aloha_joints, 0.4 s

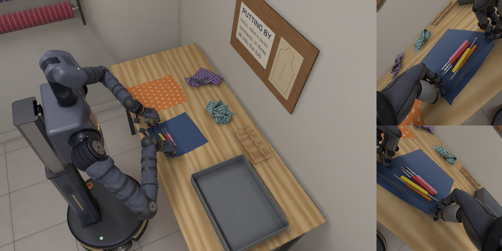R joints 32 39 -65 126 15 -81 59, 419 -95 39, -2 -1 -100, 98 22 -2, 0, tips 17 42 126, 22 52 126, 7 49 126, -12 47 122, -28 49 110. L joints 36 44 -71 128 14 -81 67, 408 111 39, -2 0 -100, -99 17 2, 8, tips 13 -34 124, 23 -57 128, 4 -58 127, -13 -58 122, -30 -60 110. Torso joints 701. Base. Camera 181 -938 1414, 24 56 -79, 92 -38 1
[0.620, 0.760, -1.241, 2.240, 0.251, -1.416, 1.175, 0.09, 0.013, -0.034, 0.124, 0.023, -0.057, 0.128, 0.004, -0.058, 0.127, -0.013, -0.058, 0.122, -0.030, -0.060, 0.110, 0.552, 0.689, -1.133, 2.195, 0.259, -1.414, 1.034, 0.00, 0.017, 0.042, 0.126, 0.022, 0.052, 0.126, 0.007, 0.049, 0.126, -0.012, 0.047, 0.122, -0.028, 0.049, 0.110, 0.701, 0.000, 0.000, 0.000]

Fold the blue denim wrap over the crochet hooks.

[0.592, 0.735, -1.243, 2.251, 0.198, -1.470, 1.234, 0.45, 0.014, -0.017, 0.124, 0.022, -0.076, 0.126, 0.004, -0.075, 0.125, -0.013, -0.075, 0.121, -0.027, -0.078, 0.109, 0.552, 0.689, -1.133, 2.195, 0.259, -1.414, 1.034, 0.00, 0.020, 0.082, 0.105, 0.019, 0.029, 0.115, 0.005, 0.038, 0.120, -0.012, 0.047, 0.122, -0.028, 0.049, 0.110, 0.701, 0.000, 0.000, 0.000]
